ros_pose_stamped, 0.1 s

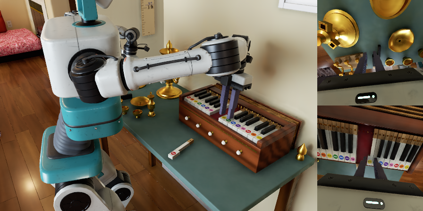R 518 -110 136, -8 -2 -100, 31 -95 0, 27. L 237 425 70, -19 3 -98, 20 -98 -7, 24. Base. Camera 27 -876 658, 25 84 -48, 96 -29 -2
right_pose: {position: {x: 0.5176, y: -0.1102, z: 0.1355}, orientation: {x: 0.987, y: 0.155, z: -0.039, w: 0.004}}
right_gripper: {position: 0.0275}
left_pose: {position: {x: 0.2373, y: 0.4254, z: 0.0701}, orientation: {x: -0.990, y: -0.104, z: 0.091, w: 0.027}}
left_gripper: {position: 0.0237}
base: {forward: 0.0000, left: 0.0000, turn_left: 0.000}

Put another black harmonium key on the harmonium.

right_pose: {position: {x: 0.5167, y: -0.1103, z: 0.1425}, orientation: {x: 0.987, y: 0.156, z: -0.039, w: 0.004}}
right_gripper: {position: 0.0355}
left_pose: {position: {x: 0.2385, y: 0.4236, z: 0.0761}, orientation: {x: -0.990, y: -0.104, z: 0.091, w: 0.027}}
base: {forward: -0.0001, left: 0.0000, turn_left: 0.000}
